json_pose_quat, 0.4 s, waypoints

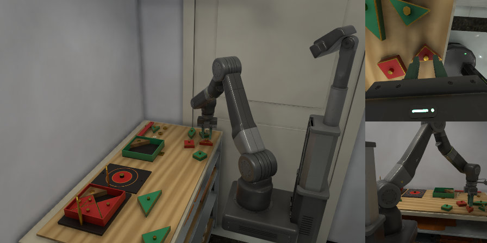R 382 -431 63, 0 0 -100, -99 -16 0, 30. Base. Camera 19 1073 896, 29 -85 -43, -95 -32 0
{"arm": {"position": [0.382, -0.431, 0.063], "rotation": [0.002, -0.760, 0.649, 0.001], "gripper": 0.030}, "base": [0.000, 0.000, 0.000]}

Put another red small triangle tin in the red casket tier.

{"arm": {"position": [0.382, -0.431, 0.047], "rotation": [0.002, -0.763, 0.646, 0.000]}}
